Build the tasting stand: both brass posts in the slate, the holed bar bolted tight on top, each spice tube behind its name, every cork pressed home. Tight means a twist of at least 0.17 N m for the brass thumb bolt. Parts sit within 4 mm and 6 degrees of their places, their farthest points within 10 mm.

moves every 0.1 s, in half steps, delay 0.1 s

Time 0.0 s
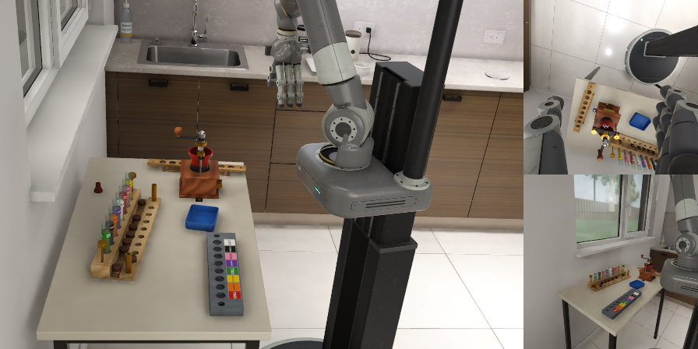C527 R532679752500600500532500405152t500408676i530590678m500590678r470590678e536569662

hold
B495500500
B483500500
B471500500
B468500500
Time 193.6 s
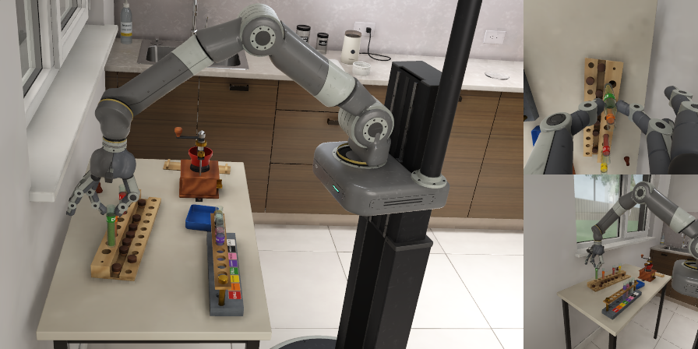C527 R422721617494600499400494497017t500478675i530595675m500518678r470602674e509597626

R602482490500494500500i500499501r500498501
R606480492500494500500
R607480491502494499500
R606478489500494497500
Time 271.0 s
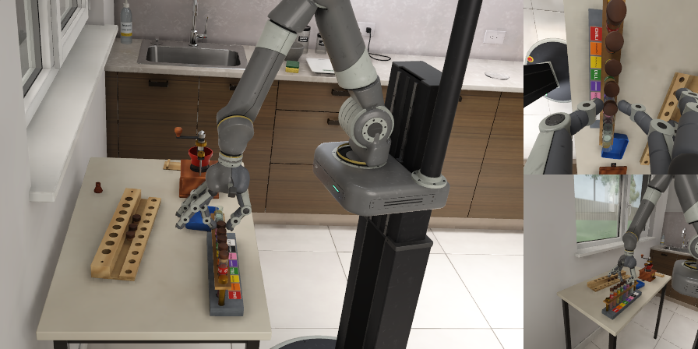C527 R494726617494600497401494489026t500474676i530609668m500523679r470610668e542570634

Ri500511492r500511492
R498494501i500510492r500510492
R494476502i500507494
R482460507501506502500r500504496
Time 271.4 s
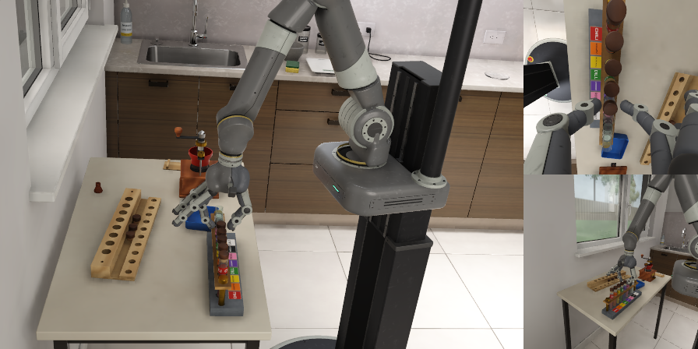C527 R494725617494600497401494489031t500472676i530620661m500526679r470620661e542569635

R457454520498520501500
R431462529497536500500
R416480537497552500500i500501499r500501499
R413496536498560501500
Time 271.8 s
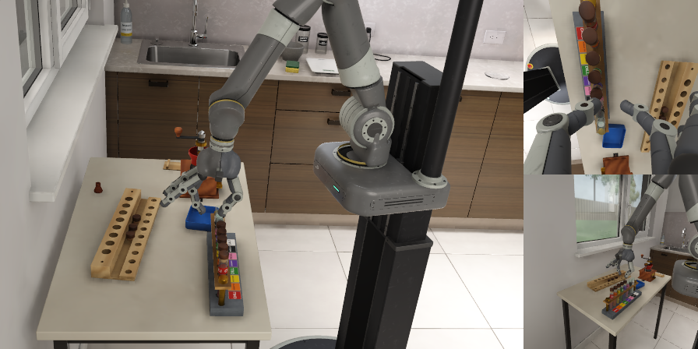C527 R485716621493600497400493505031t500472676i530624658m500526679r470624657e546568637

R413504536500562503500
R413512536498564504500
R413518536498564504500
R415522535498562504500
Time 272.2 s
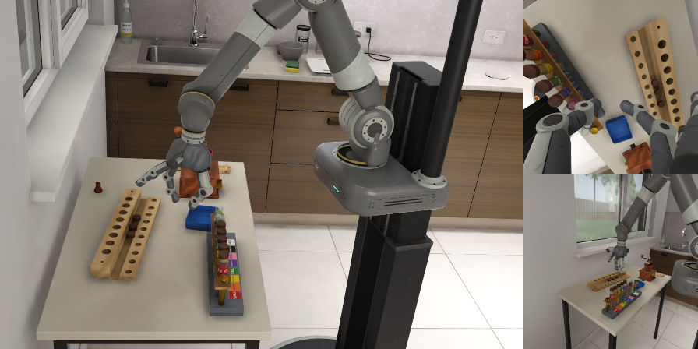C527 R463718630491600500417493556031t500472676i530624657m500526679r470624657e532575634

R416528534500562506500
R419534534501562504500
R422542531501562504500
R428552529501562504500
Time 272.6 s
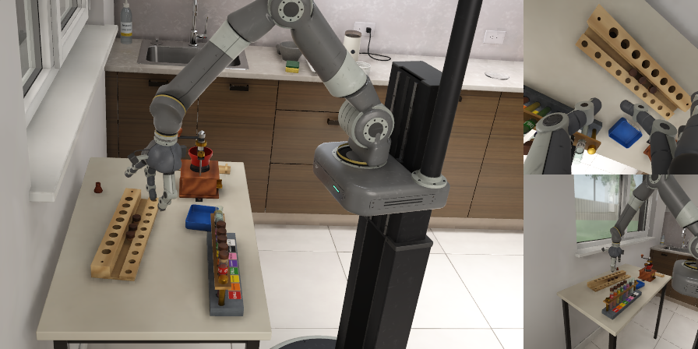C527 R447723637490599503448492585031t500472676i530625657m500526679r470624657e522583630

R437562527502562506500
R446572522502556506500
R459584516501540504500
R472584510501522504500
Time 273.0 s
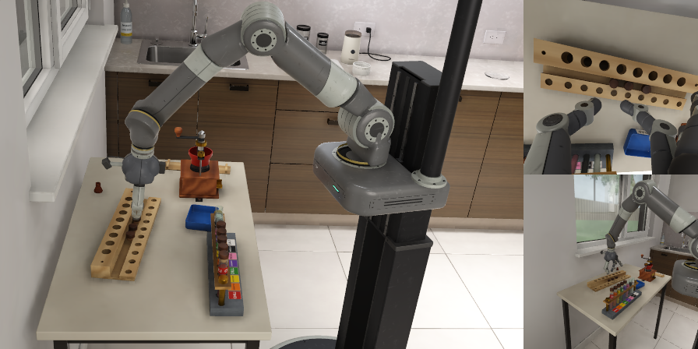C527 R432737644491599509492491599031t500472676i530625657m500526679r470624657e508599623

R488566507
R497542503500502503500
R500518500
hold
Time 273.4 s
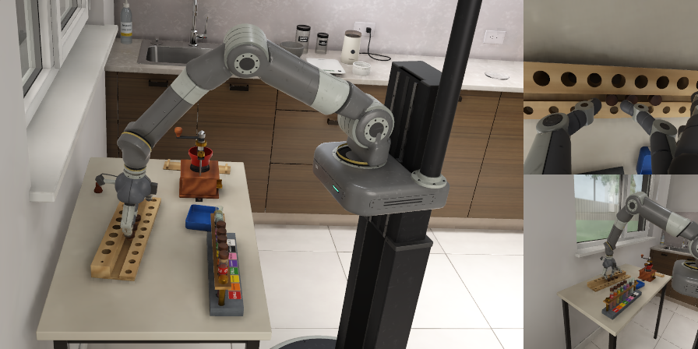C527 R428751645491599510503490599031t500472676i530625657m500526679r470624657e501611622

hold
R503508500
R503516500500498500500
R500516500
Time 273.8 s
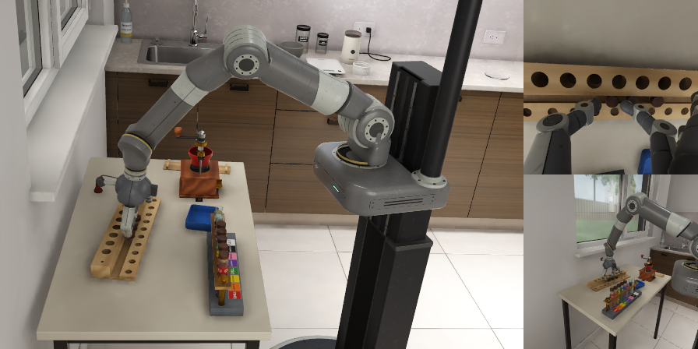C527 R428752645490599510503490599031t500472676i530625657m500526679r470624657e500611622

R499512498
R499506493
R500500487
R500498484
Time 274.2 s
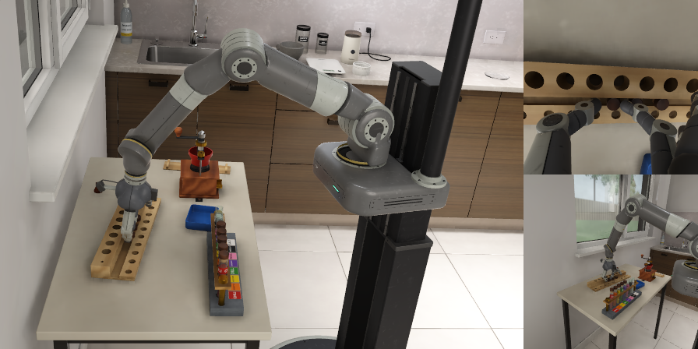C527 R428755645490599510502490600031t500472676i530625657m500526679r470624657e499613622

R501500483
R500500482
R500500484
R501496492
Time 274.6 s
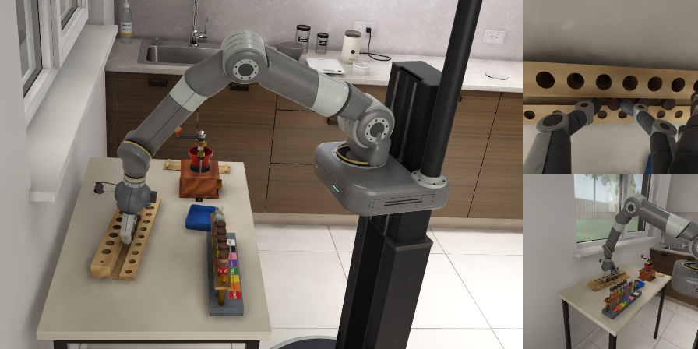C527 R428755641490599510502490600031t500472676i530625657m500526679r470624657e500613619

R500490500
R501488507
R501490510
R499494508
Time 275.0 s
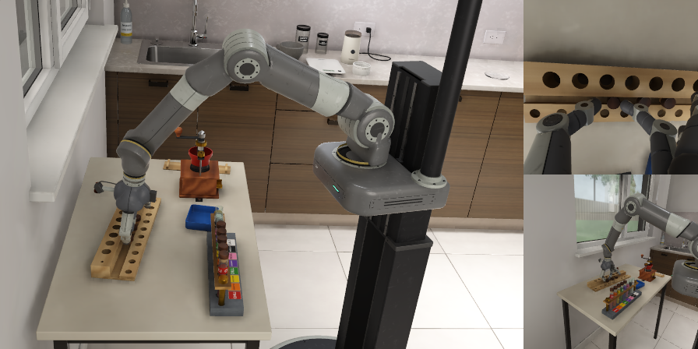C527 R428753640490599510502490600031t500472676i530625657m500526679r470624657e501612619

hold
hold
hold
R501510502502500499500
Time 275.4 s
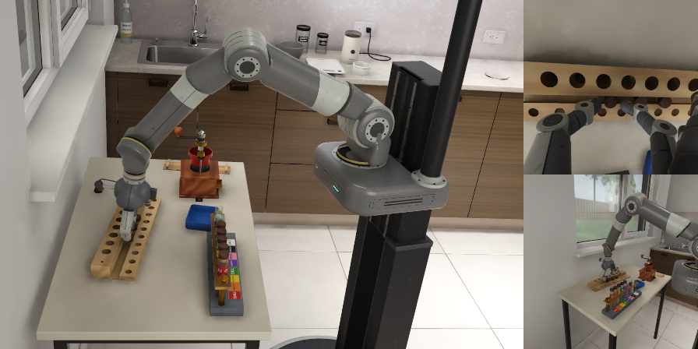C527 R428753641490599510502490600031t500472676i530625657m500526679r470624657e501612620

R501520502t500505500m500495500
R501522502t500506500m500494500
R500518503m500494500
R501512502t500506500m500494500
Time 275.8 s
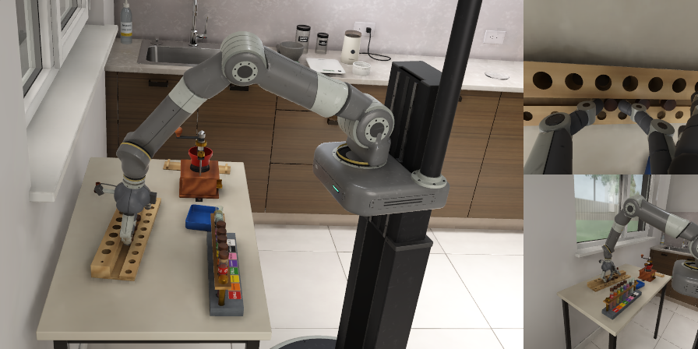C527 R428756642491599510502490599022t500476676i530625657m500522679r470624657e500614619

Rt500502500m500497499
Rt500504498i500497503m500492497r500498502
Rt500506497i500493506m500489495r500494505
Ri500493506r500492506
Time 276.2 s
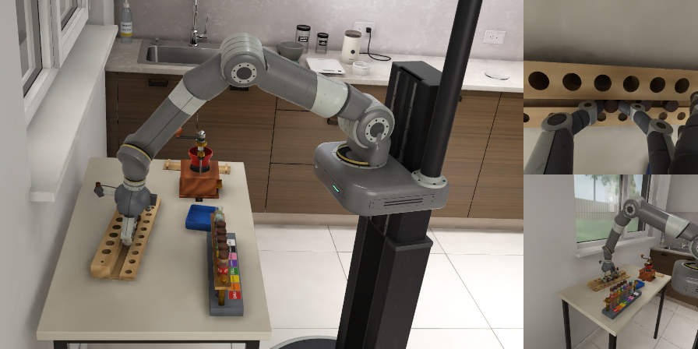C527 R429757642491599510502490599020t500478676i530623658m500521679r470623658e499615619

Rt500507498i500492506m500490497r500492506
Ri500492506r500492506
Ri500492506r500492505
R500496500i500492505r500492505
